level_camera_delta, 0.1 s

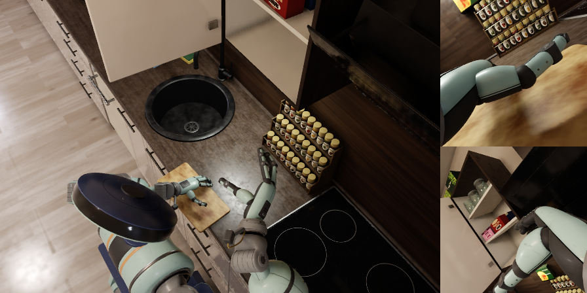R 48 846 576, -45 6 89, 80 -41 44, 96, tips 15 -12 123, 21 106 124, 4 106 125, -13 107 122. L -102 1644 977, 35 93 14, -74 37 -56, 56, tips 115 -41 51, 21 -110 123, 4 -113 124, -13 -112 120. Camera 1639, -1 80 60, 100 1 0

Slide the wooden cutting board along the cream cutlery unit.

R500500500500500500500 L501490501503503496505t485520534i500508502m500512501r501510502
